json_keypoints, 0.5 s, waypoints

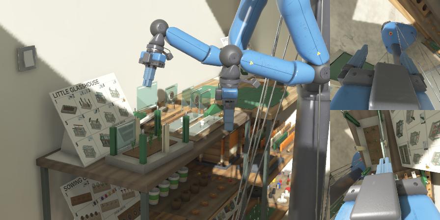R 518 -69 266, 19 31 -93, 86 -51 0, 3. L 211 251 216, 0 0 -100, 0 -100 0, 94. Base. Camera 302 1917 734, 7 -96 -28, -100 -7 1
{"right": {"points": [495.5, -105.7, 378.4, 508.0, -63.1, 266.4, 527.7, -74.9, 266.4]}, "left": {"points": [211.4, 251.2, 336.3, 211.3, 194.2, 216.4, 211.5, 308.2, 216.3]}, "base": [0.0, 0.0, 0.000]}

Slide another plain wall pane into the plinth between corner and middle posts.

{"right": {"points": [495.1, -106.0, 367.0, 508.8, -64.0, 255.0, 526.0, -74.3, 255.0]}, "left": {"points": [211.5, 251.3, 336.3, 211.3, 194.2, 216.4, 211.5, 308.2, 216.3]}, "base": [-0.2, 0.0, 0.000]}
